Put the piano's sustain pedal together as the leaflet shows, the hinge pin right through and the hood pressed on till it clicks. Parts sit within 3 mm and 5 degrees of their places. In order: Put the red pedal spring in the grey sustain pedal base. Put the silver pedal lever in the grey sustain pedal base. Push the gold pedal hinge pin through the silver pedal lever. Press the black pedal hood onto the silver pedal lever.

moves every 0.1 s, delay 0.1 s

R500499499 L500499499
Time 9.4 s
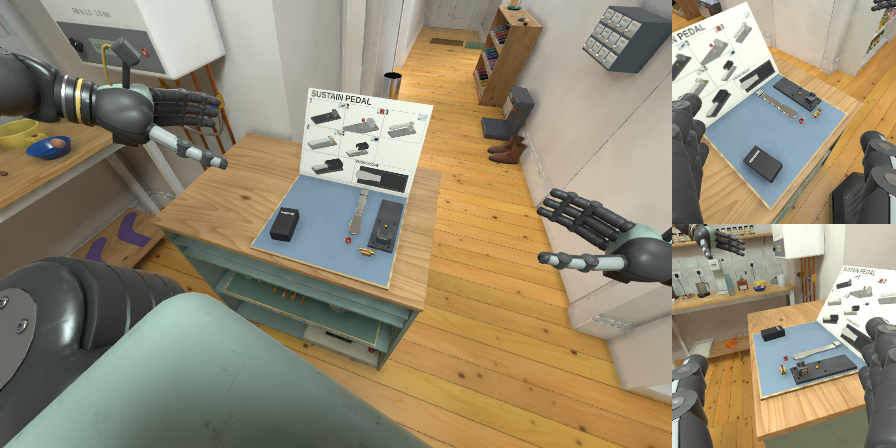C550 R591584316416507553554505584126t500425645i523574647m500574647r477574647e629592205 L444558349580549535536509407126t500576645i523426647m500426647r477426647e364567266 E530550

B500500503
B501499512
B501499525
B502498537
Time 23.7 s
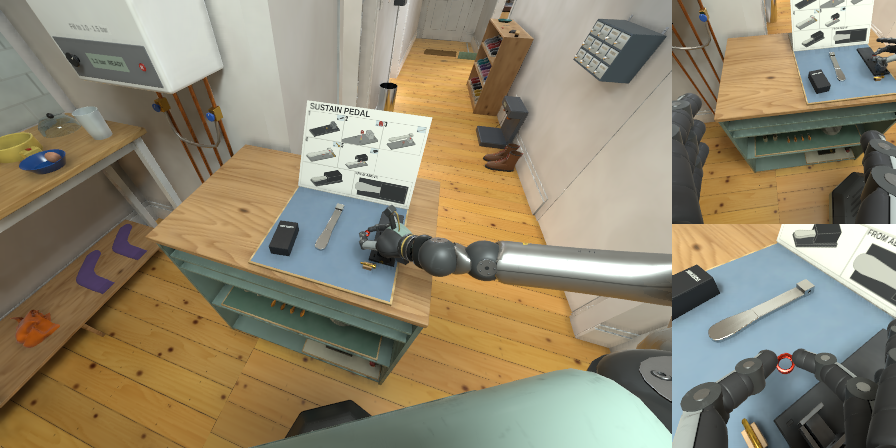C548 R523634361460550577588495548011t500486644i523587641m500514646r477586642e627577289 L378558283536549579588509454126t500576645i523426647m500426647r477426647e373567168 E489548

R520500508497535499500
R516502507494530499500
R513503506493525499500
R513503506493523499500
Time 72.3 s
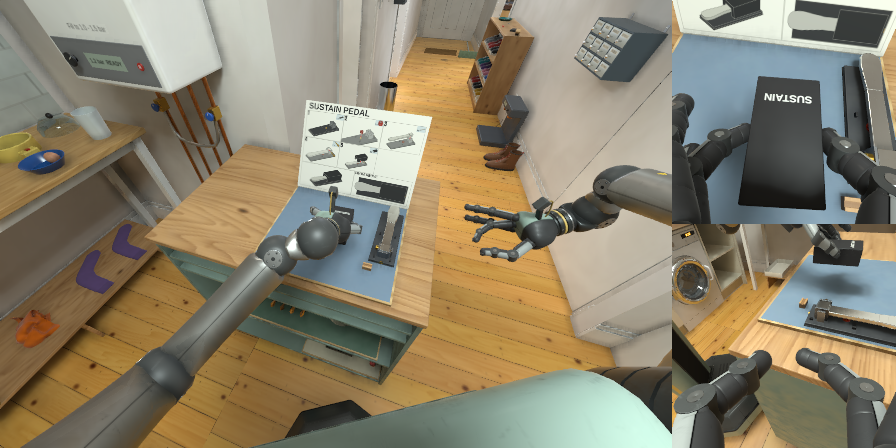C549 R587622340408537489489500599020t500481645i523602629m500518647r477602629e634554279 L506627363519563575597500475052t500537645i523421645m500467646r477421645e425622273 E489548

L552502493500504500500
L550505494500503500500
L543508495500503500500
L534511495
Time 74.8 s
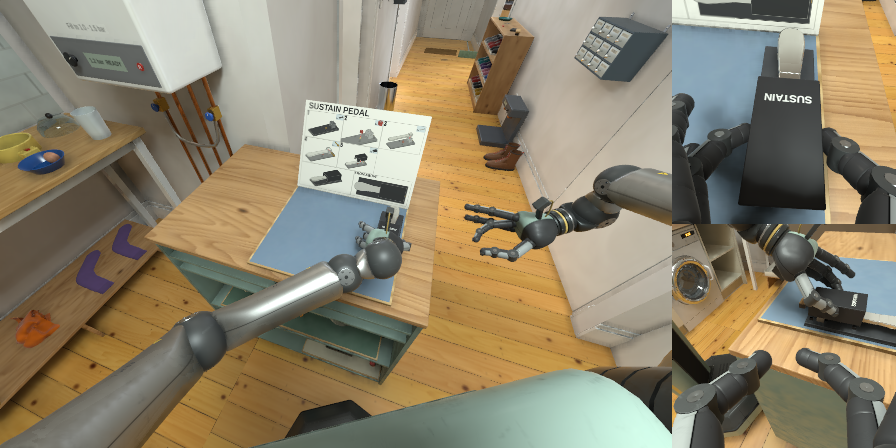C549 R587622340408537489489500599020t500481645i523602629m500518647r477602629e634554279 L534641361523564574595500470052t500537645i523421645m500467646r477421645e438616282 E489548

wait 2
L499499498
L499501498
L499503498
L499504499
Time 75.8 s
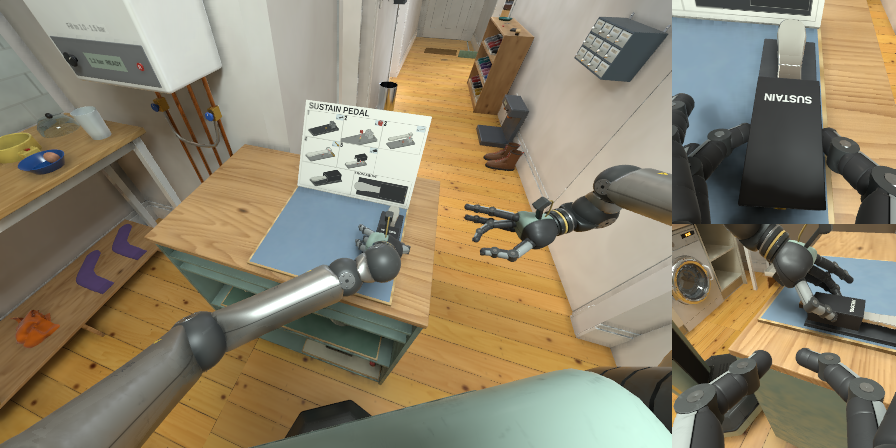C549 R587622340408537489489500599020t500481645i523602629m500518647r477602629e634554279 L534644361523563574595500470052t500537645i523421645m500467646r477421645e437616282 E489548

L499499499
hold
hold
hold
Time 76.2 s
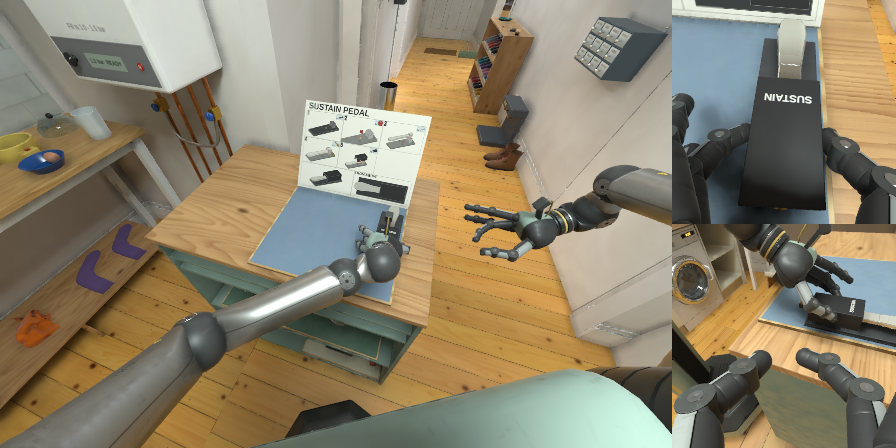C549 R587622340408537489489500599020t500481645i523602629m500518647r477602629e634554279 L534644361523564574595500470052t500537645i523421645m500467646r477421645e437616282 E489548

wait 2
L499501499
L499503499500501500500
L499504499
L499506499
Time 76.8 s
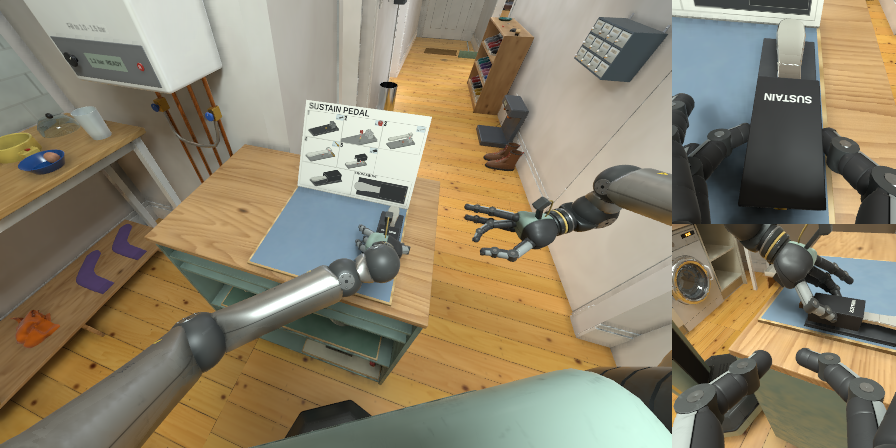C549 R587622340408537490489500599020t500481645i523602629m500518647r477602629e634554279 L534644361524563574595500469052t500537645i523421645m500467646r477421645e437616282 E489548

L499508499
L499509499
L499511499
L499512499
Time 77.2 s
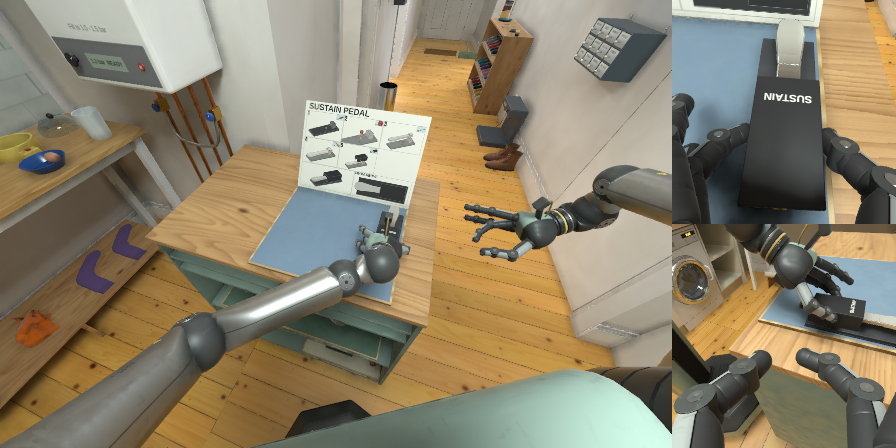C549 R587622340408537490489500599020t500481645i523602629m500518647r477602629e635554280 L535645361524563574595499469052t500536644i523421645m500467646r477421645e437616283 E489548

L499512500
hold
hold
L498508499
L498505499
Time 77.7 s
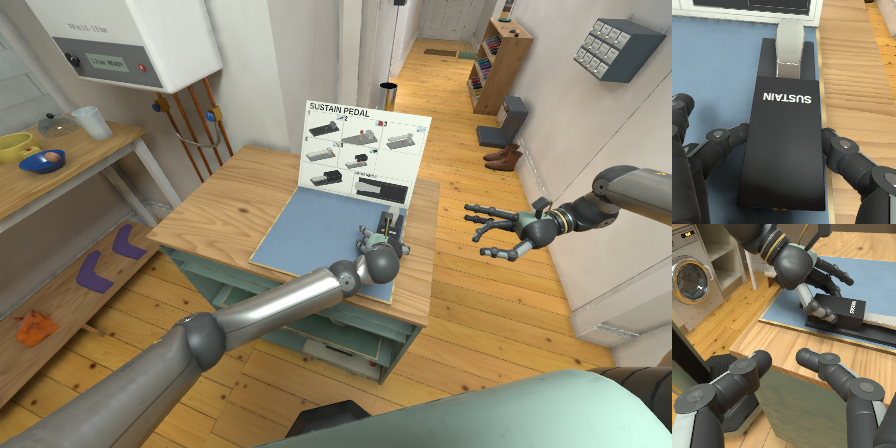C549 R587622340408537490489500599020t500481645i523602629m500518647r477602629e634554280 L535645361524563574595500469052t500536644i523421645m500467646r477421645e437616283 E489548

L498502499
L498499499
L499498499
L499498499
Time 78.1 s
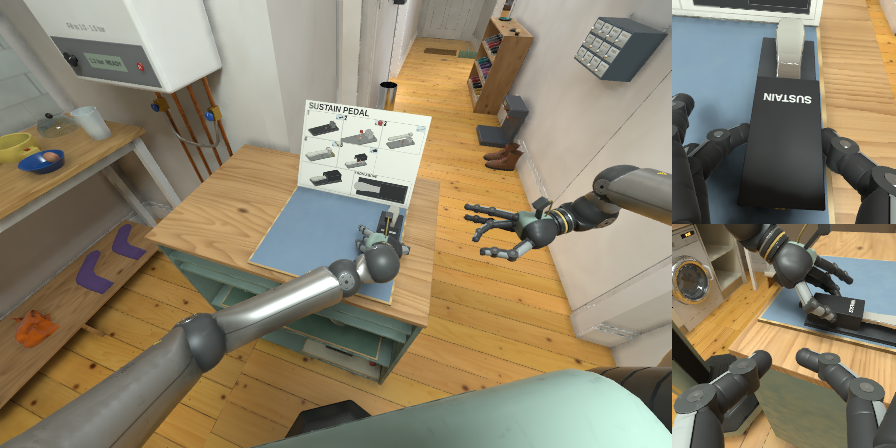C549 R587622340408537489489500599020t500481645i523602629m500518647r477602629e634554279 L534644361524564573595500469052t500536644i523421645m500467646r477421645e437617282 E489548

hold
L499498499
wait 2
Lt500484497m500526493
Lt500499500m500501500
Lt500501500m500499500
hold
Lt500500499
Lm500499500
Lt500504500i500498499m500495500r500498499
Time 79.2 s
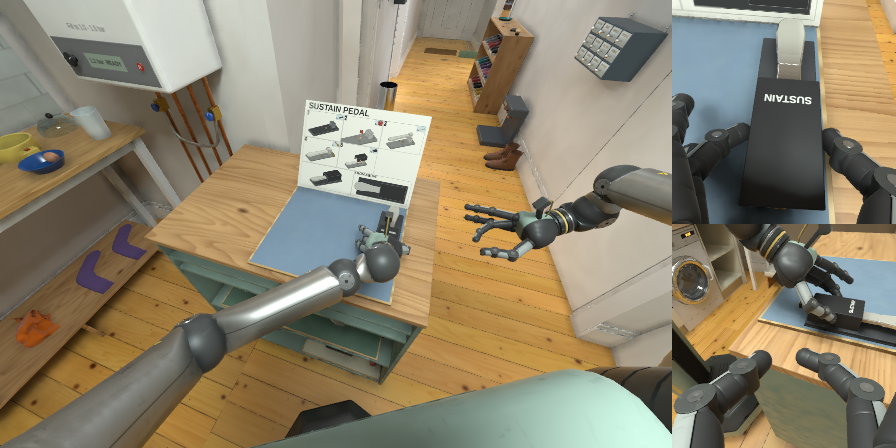C549 R587622340408537489489500599020t500481645i523602629m500518647r477602629e634554279 L534644361524564573595500469058t500540644i523421645m500464646r477421645e437617281 E489548

Lt500506500i500488493m500492500r500488493
Lt500507501i500486492r500486492
Lt500503501i500486492m500497500r500486492
Lt500500501i500487491r500487491
Li500490492r500490492
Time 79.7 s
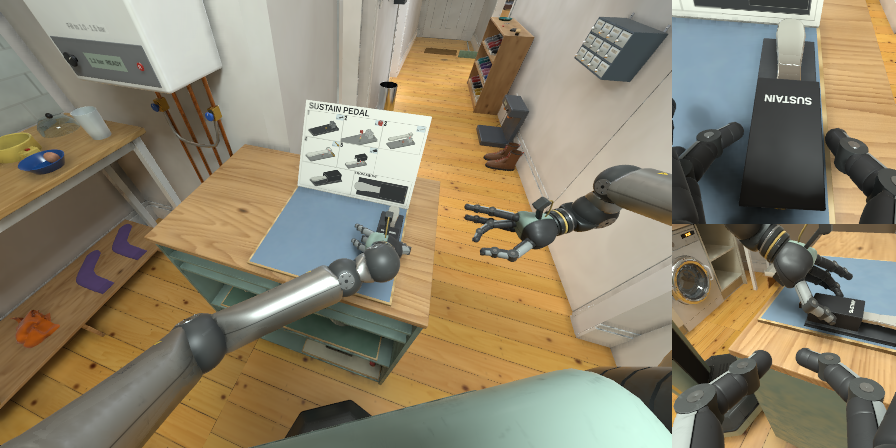C549 R587622340408537489489500599020t500481645i523602629m500518647r477602629e634554279 L534644361524564573595500469070t500545645i523406637m500458646r477406637e437617281 E489548

L499495499i500494495r500494495
L499489499t500499500
L499482498i500496496r500496496
L498476498
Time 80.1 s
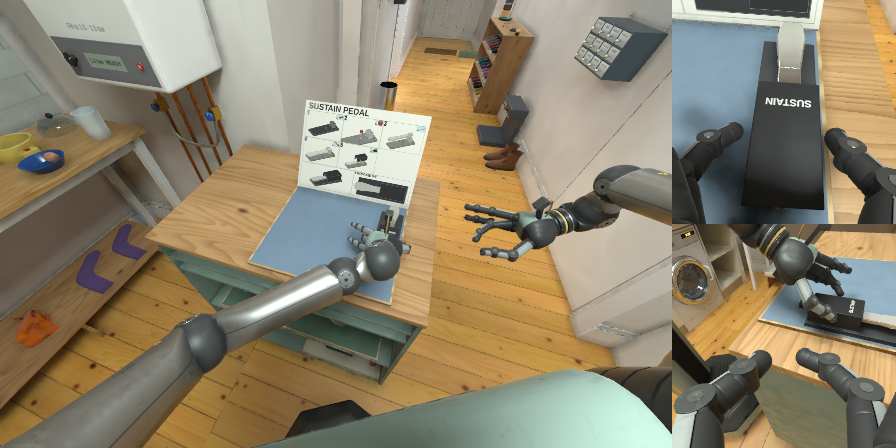C549 R587622339408537489489500599020t500481645i523602629m500518647r477602629e634554279 L534640361524564573595500469068t500544645i523399631m500458646r477399631e438617281 E489548

L493471498i500498498r500498498
L486466495
L475464492501499500500i500498498r500498498
L463464489i500496496r500496496
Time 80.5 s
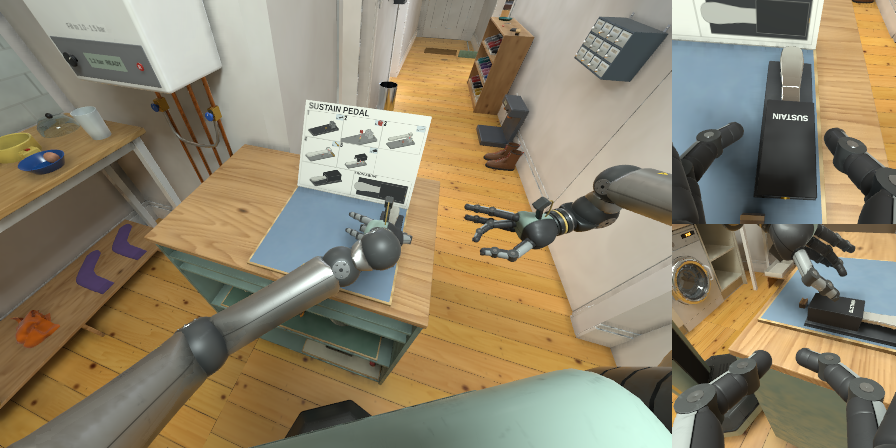C549 R587622339408537489489500599020t500481645i523602629m500518647r477602629e634554279 L528626359524563574595500470068t500544645i523401632m500458646r477401632e437619279 E489548

L457467487502500499500
L456472487i500497498r500497498
L461478489501500500500
L470485491i500496496r500496496
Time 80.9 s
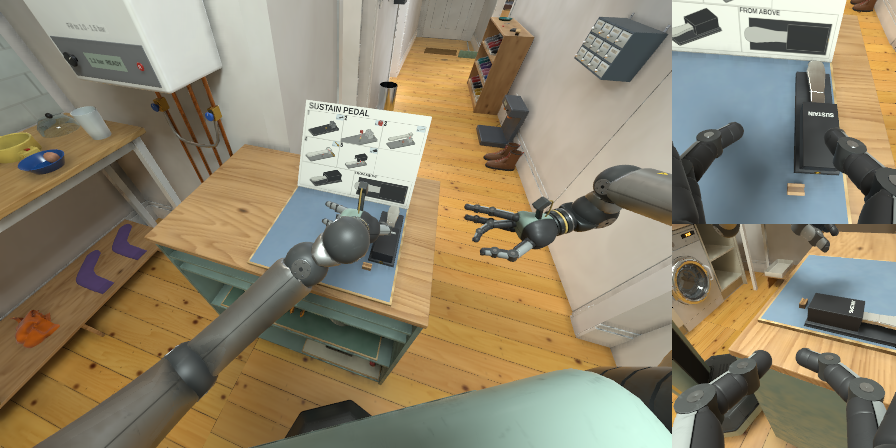C549 R587622340408537489489500599020t500481645i523602629m500518647r477602629e635554279 L512614354524562575595499469068t500544645i523400632m500458646r477400632e434628267 E489548

L482491494i500498498r500498498
hold
L498499499
L499499499501500500500
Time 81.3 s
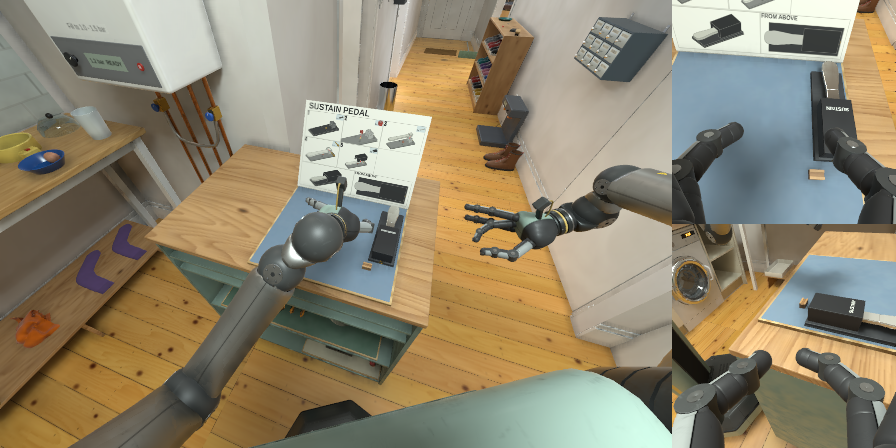C549 R587622340408537489489500599020t500481645i523602629m500518647r477602629e634554279 L505611353524562575595500469068t500544645i523398629m500458646r477398629e435630264 E489548

hold
hold
hold
hold
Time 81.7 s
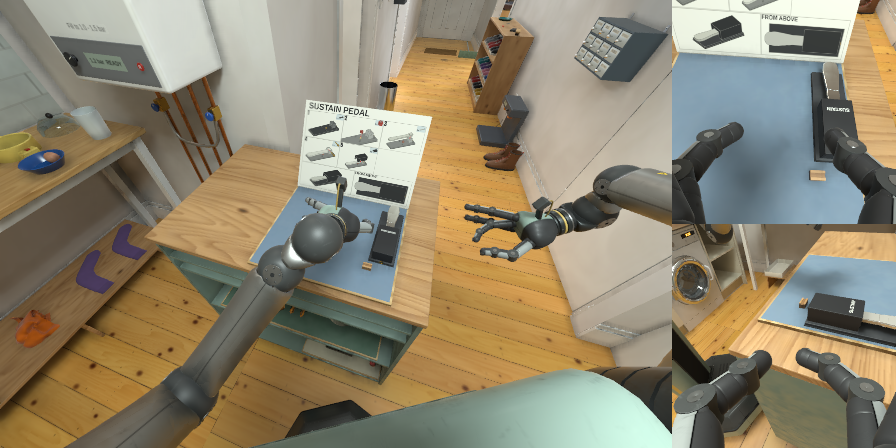C549 R587622340408537489489500599020t500481645i523602629m500518647r477602629e634554279 L505611353524561575595500469068t500544645i523398629m500458646r477398629e434629264 E489548

hold
hold
hold
hold
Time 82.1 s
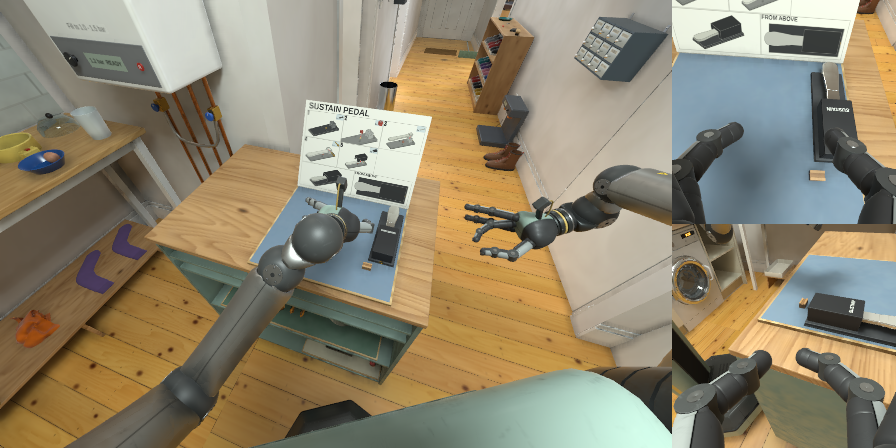C549 R587622340408537489489500599020t500481645i523602629m500518647r477602629e634554279 L505611353524561575595500469068t500544645i523398629m500458646r477398629e434629264 E489548

hold
hold
hold
hold
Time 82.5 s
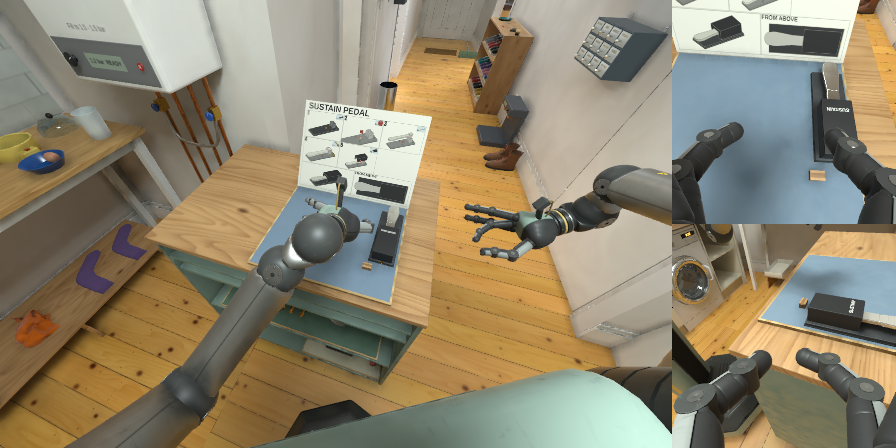C549 R587622340408537489489500599020t500481645i523602629m500518647r477602629e634554279 L505611353524561575595500469068t500544645i523398629m500458646r477398629e434629264 E489548

done
